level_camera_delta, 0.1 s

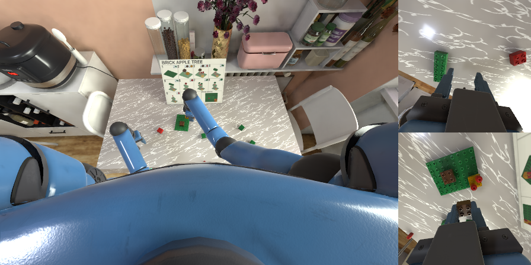R -47 775 431, 0 100 1, 19 -1 98, 31. L -371 790 252, 1 100 1, 89 -1 46, 52. Base. Camera 857, 0 92 38, 100 0 0

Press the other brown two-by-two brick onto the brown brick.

R456505490500493500469 L464503471499503501500 B500500500
